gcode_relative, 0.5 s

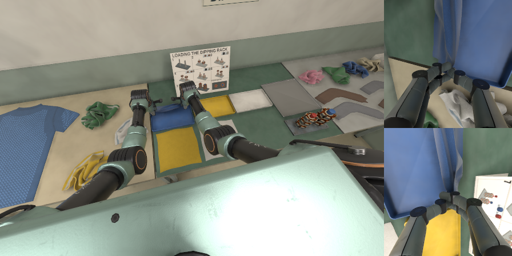R 675 -90 85, 37 7 -93, 93 -2 37, 0, tips 0 2 140, 12 -8 139, -12 5 146. L 675 109 88, 37 -6 -93, -93 -3 -37, 0, tips 0 8 144, 12 -1 146, -12 0 145. Base. Camera 119 -15 769, 47 -11 -88, -23 -97 0

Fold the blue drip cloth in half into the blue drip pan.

T1 G91 G1 X-25.2 Y-0.1 Z-17.5 A0.2 B5.2 C0.2 S0.0
T2 G91 G1 X-26.2 Y-0.8 Z-17.4 A-0.1 B5.3 C-0.4 S0.0
